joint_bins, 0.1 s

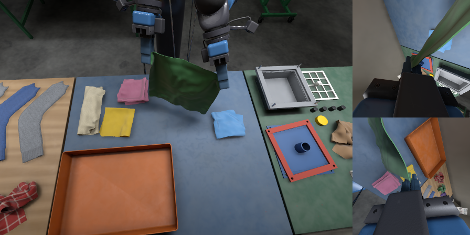R joints -45 -12 137 -27 -101 -39, 377 -61 312, 56 -8 -82, 78 -26 56, 6. L joints -25 -10 130 -33 -92 -85, 457 177 308, 60 33 -73, -80 27 -53, 6. Torso joints 841. Base. Camera 738 10 704, -39 5 -92, 0 100 6

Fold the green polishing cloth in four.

128 128 128 128 128 128 17 128 128 128 128 128 128 18 128 128 128 128
